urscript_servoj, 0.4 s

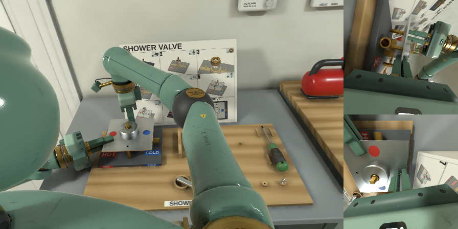R joints 100 0 -84 48 123 -116 -18, 616 -26 91, 0 -1 -100, 97 23 0, 8. L joints 52 45 -66 105 -19 12 -22, 528 33 77, 42 -91 -1, 1 0 100, 4. Torso joints 267. Base. Camera -15 -179 599, 78 2 -62, -1 -100 -5
servoj([1.7371, 0.0055, -1.4637, 0.8344, 2.1429, -2.0184, -0.3097]) # right
rq_move(237) # right
servoj([0.9147, 0.7775, -1.1600, 1.8399, -0.3381, 0.2124, -0.3776]) # left
rq_move(247) # left
set_torso([0.267])
set_base([0.000, 0.000, 0.0000])

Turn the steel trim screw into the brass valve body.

servoj([1.7853, 0.0079, -1.5757, 0.8335, 2.2186, -1.9431, 0.5381]) # right
rq_move(255) # right
servoj([0.9128, 0.7772, -1.1575, 1.8393, -0.3377, 0.2149, -0.3785]) # left
rq_move(255) # left
set_base([0.000, 0.000, 0.0002])
